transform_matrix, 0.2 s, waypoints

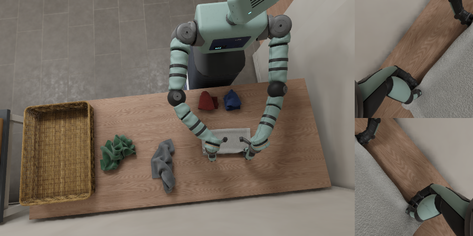R 654 -125 32, -29 -1 -96, 96 2 -29, 1, tips 14 33 103, 18 48 105, 4 46 104. L 664 78 30, -29 4 -96, -95 11 29, 2, tips 14 -34 103, 18 -48 105, 3 -48 104. Base. Camera 659 -306 1186, -20 1 -98, 9 100 -1
right matrix: -0.021 0.958 -0.286 0.654 1.000 0.020 -0.008 -0.125 -0.002 -0.286 -0.958 0.032; gripper: 0.001; thumb: 0.014 0.033 0.103; index: 0.018 0.048 0.105; middle: 0.004 0.046 0.104
left matrix: -0.114 -0.950 -0.290 0.664 -0.993 0.107 0.039 0.078 -0.006 0.292 -0.956 0.030; gripper: 0.002; thumb: 0.014 -0.034 0.103; index: 0.018 -0.048 0.105; middle: 0.003 -0.048 0.104
base: 0.000 0.000 0.000

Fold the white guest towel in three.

right matrix: -0.021 0.981 -0.192 0.662 1.000 0.020 -0.005 -0.125 -0.001 -0.192 -0.981 0.032; gripper: 0.014; thumb: 0.013 0.024 0.105; index: 0.018 0.054 0.105; middle: 0.004 0.054 0.105
left matrix: -0.113 -0.976 -0.188 0.672 -0.994 0.111 0.024 0.077 -0.002 0.190 -0.982 0.030; gripper: 0.006; thumb: 0.013 -0.028 0.104; index: 0.017 -0.052 0.105; middle: 0.003 -0.053 0.105
base: 0.000 0.001 0.000
